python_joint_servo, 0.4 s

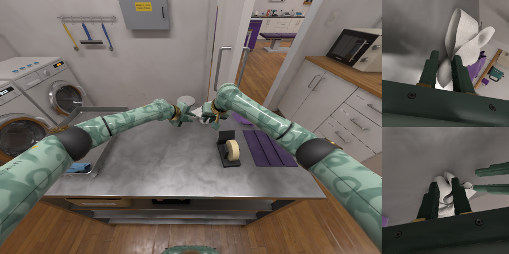R joints 70 21 -60 83 78 -94 -102, 628 -83 59, 41 22 -89, -6 98 21, 20. L joints 79 18 -84 65 90 -35 -90, 676 -6 34, 48 -62 -62, 40 -48 78, 22. Torso joints 299. Base. Head 0 45. Camera 163 0 477, 71 0 -71, 0 -100 0
right.servo_j([1.228, 0.375, -1.040, 1.453, 1.369, -1.637, -1.781])
right.gripper.move(0.020)
left.servo_j([1.372, 0.321, -1.470, 1.139, 1.566, -0.607, -1.570])
left.gripper.move(0.022)
torso.move(0.299)
base.move(0.000, 0.000, 0.000)
head.move(0.000, 0.786)

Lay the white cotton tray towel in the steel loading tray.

right.servo_j([1.215, 0.347, -1.045, 1.392, 1.330, -1.585, -1.828])
left.servo_j([1.377, 0.256, -1.454, 1.054, 1.597, -0.621, -1.609])
head.move(-0.001, 0.786)
